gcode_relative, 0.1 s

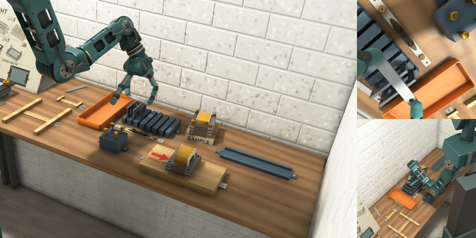R 448 51 132, -13 -4 -99, -78 63 8, 134, tips 0 -55 153, 99 57 134, -48 28 153. Base. Camera -199 -975 794, 55 66 -52, 80 -59 9

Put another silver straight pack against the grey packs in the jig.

G91 G1 X1.2 Y-27.3 Z1.3 A0.0 B-0.4 C-7.6 S119.0
